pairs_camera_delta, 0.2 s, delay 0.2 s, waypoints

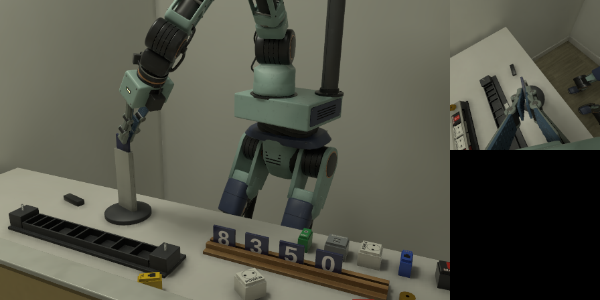R -236 -37 1033, -42 65 63, 69 -22 69, 5. Base. Camera 515, 0 -95 -32

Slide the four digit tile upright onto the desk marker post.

position x=-1 y=+12 z=+5 rotation rx=-0.3 ry=+0.2 rz=-0.4 grip=-4 | base forward=+0 left=+0 turn_left=+0.0
